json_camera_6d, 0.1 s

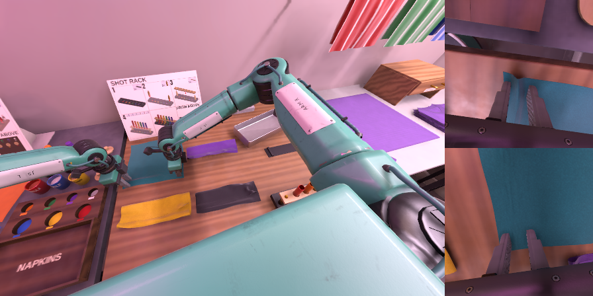R -197 105 670, -6 66 75, -22 -74 63, 23. L -409 145 637, 7 62 78, -23 -75 62, 23. Base. Camera 1417, 0 -64 -77
{"right": {"position": [-0.197, 0.105, 0.670], "rotation": [-0.973, 0.131, -0.191, -0.224, -0.743, 0.631], "gripper": 0.023}, "left": {"position": [-0.409, 0.145, 0.637], "rotation": [-0.971, 0.222, -0.093, -0.231, -0.751, 0.618], "gripper": 0.023}, "base": [0.000, 0.000, 0.000]}

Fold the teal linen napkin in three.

{"right": {"position": [-0.196, 0.107, 0.671], "rotation": [-0.973, 0.134, -0.185, -0.223, -0.735, 0.640], "gripper": 0.021}, "left": {"position": [-0.409, 0.147, 0.639], "rotation": [-0.970, 0.224, -0.092, -0.232, -0.751, 0.618], "gripper": 0.021}, "base": [0.000, 0.000, 0.000]}
